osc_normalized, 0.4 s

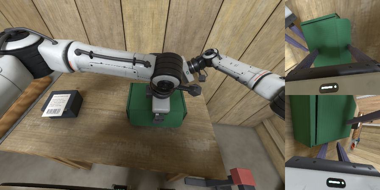R 591 -47 57, -5 82 -57, 1 58 82, 36. L 434 -35 80, 33 0 -94, -94 0 -33, 128. Base. Camera 146 5 479, 65 4 -76, 6 -100 0

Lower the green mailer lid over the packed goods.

[-0.008, -0.002, 0.003, 0.000, 0.000, 0.000, 0.43, -0.146, 0.000, -0.055, 0.009, -0.286, -0.002, -1.00, 0.000, 0.000, 0.000]
